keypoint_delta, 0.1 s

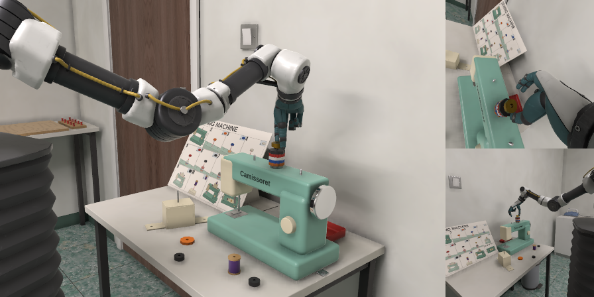R 157 257 1108, 0 100 0, 11 0 99, 56, tips 11 9 124, 24 80 125, 7 79 125, -10 40 66, -21 39 60. Base. Camera 559, 0 24 97, 100 -1 0

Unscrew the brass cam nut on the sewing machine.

R491499483501500508499500492t502508500m500501500r500500500l500500500 B500500500
